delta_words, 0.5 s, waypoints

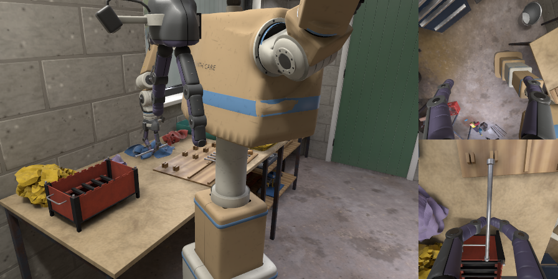R -253 507 1273, 0 100 0, 81 0 -59, 3, tips 0 -10 146, 0 10 146. L -45 112 395, 0 100 0, -46 0 89, 126, tips 0 75 146, 0 -74 147. Base. Camera 672, 0 34 94, 100 -1 0

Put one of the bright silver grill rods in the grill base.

R left 96 up 10 near 87 ccw 32 close 3t500505497i500492497 L right 1 B500500500
